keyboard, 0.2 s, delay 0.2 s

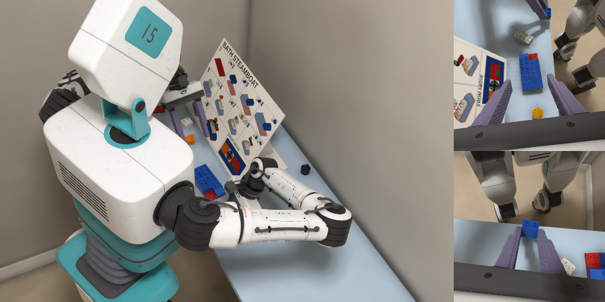R 10 1383 942, -45 88 -16, -38 -2 92, 31. L -70 1278 1211, 29 83 -48, -86 0 -52, 69. Base. Camera 1433, 2 74 67, 100 -2 0

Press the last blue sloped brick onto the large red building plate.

R> a5 r1 w8 e12 x10
